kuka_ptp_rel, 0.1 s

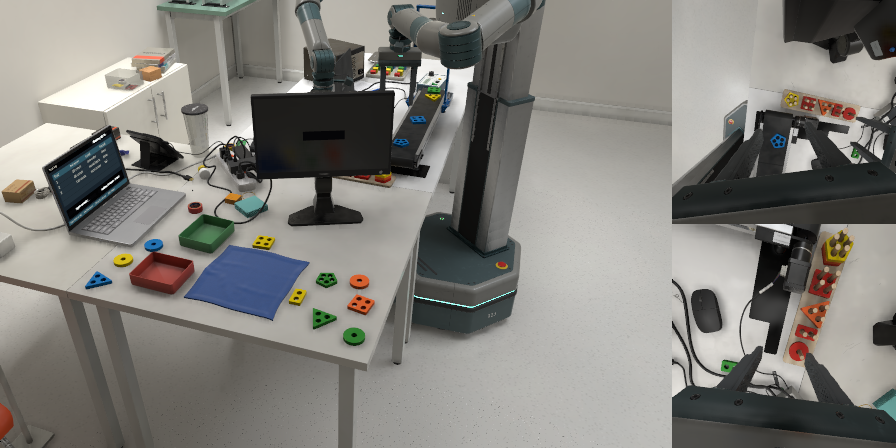R joints 83 24 -118 97 -101 60 119, 566 -104 113, 0 2 -100, 66 75 1, 78. L joints 81 30 -94 134 -101 89 -14, 407 93 277, 0 0 -100, 88 -47 0, 78. Torso joints 834. Base. Camera 1422 1578 970, -40 -74 -54, -88 47 0

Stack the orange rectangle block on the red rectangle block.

R: PTP_REL {A1 0.75, A2 2.63, A3 -1.24, A4 1.30, A5 -0.28, A6 -1.02, A7 -4.26}
R: GRIP(82.0)
